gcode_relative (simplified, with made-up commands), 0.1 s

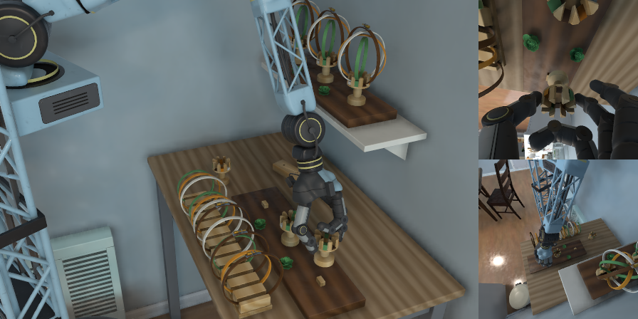R 469 -559 138, -5 -37 -93, 98 -20 2, 57, tips 0 -41 176, 30 66 178, 0 39 180, -30 -25 119. Base. Camera -367 -1114 949, 60 61 -51, 71 -70 0

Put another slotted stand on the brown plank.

G91 G1 X-6.9 Y-4.5 Z-2.4 A0.0 B0.0 C-2.9 S42.3
